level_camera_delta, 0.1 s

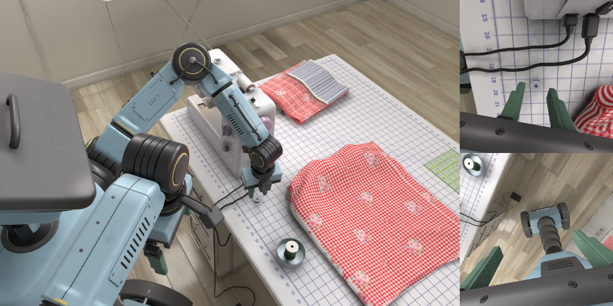R -94 573 306, 0 100 0, -25 0 -97, 110. L 97 911 644, -3 100 8, 96 0 28, 34. Camera 958, 1 75 66, 100 -1 0

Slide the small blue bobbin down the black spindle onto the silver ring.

R500500500 L501516500
